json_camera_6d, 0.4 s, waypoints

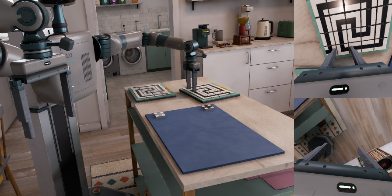R -243 61 677, 7 95 31, -45 31 -84, 128. L 276 -59 1639, 7 95 31, 34 27 -90, 60. Base. Camera 509, -7 -95 -31
{"right": {"position": [-0.243, 0.061, 0.677], "rotation": [0.891, 0.077, -0.448, -0.449, 0.308, -0.839], "gripper": 0.128}, "left": {"position": [0.276, -0.059, 1.639], "rotation": [0.937, -0.166, 0.307, 0.343, 0.270, -0.900], "gripper": 0.060}, "base": [0.000, 0.000, 0.000]}

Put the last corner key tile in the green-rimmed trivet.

{"right": {"position": [-0.244, 0.061, 0.677], "rotation": [0.891, 0.078, -0.448, -0.449, 0.308, -0.839], "gripper": 0.128}, "left": {"position": [0.266, -0.085, 1.627], "rotation": [0.937, -0.167, 0.307, 0.343, 0.272, -0.899], "gripper": 0.060}, "base": [0.000, 0.000, 0.000]}
